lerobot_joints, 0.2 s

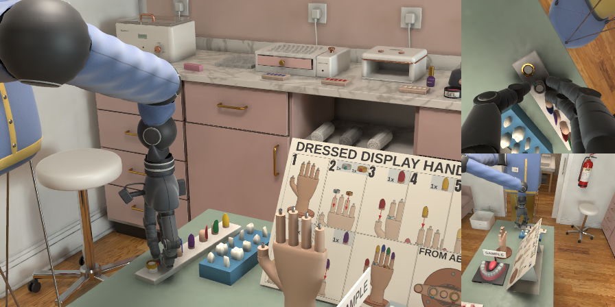R joints 97 13 -112 120 -69 -4 58, 545 56 42, 0 0 -100, -72 69 0, 27, tips 0 -25 177, 15 24 178, -15 24 178. Torso joints 715. Camera 1250 -1059 715, -42 85 -33, 90 43 -3
{"j1.pos": 97.4, "j2.pos": 13.5, "j3.pos": -111.9, "j4.pos": 120.3, "j5.pos": -69.0, "j6.pos": -3.8, "j7.pos": 58.5, "grip.pos": 18, "thumb_x.pos": 0.0, "thumb_y.pos": -25.4, "thumb_z.pos": 176.5, "index_x.pos": 15.2, "index_y.pos": 24.2, "index_z.pos": 177.7, "middle_x.pos": -15.2, "middle_y.pos": 24.2, "middle_z.pos": 177.7, "t1.pos": 714.7}

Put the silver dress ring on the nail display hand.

{"j1.pos": 97.4, "j2.pos": 13.5, "j3.pos": -111.9, "j4.pos": 120.4, "j5.pos": -69.0, "j6.pos": -3.8, "j7.pos": 58.5, "grip.pos": 14, "thumb_x.pos": 0.0, "thumb_y.pos": -20.4, "thumb_z.pos": 176.5, "index_x.pos": 15.2, "index_y.pos": 20.2, "index_z.pos": 177.7, "middle_x.pos": -15.2, "middle_y.pos": 20.2, "middle_z.pos": 177.7, "t1.pos": 714.8}
